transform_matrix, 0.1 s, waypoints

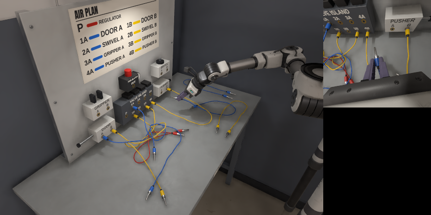R 780 -69 941, 62 18 -76, 28 -96 0, 12. Base. Camera 288 804 1576, 47 -67 -57, -82 -57 0
matrix: 0.731 0.282 0.621 0.780 0.214 -0.959 0.184 -0.069 0.648 -0.002 -0.762 0.941; gripper: 0.012
base: 0.000 0.000 0.000

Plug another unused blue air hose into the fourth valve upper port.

matrix: 0.760 0.024 0.650 0.846 0.016 -1.000 0.019 -0.010 0.650 -0.004 -0.760 0.953; gripper: 0.000
base: 0.000 0.000 -0.001
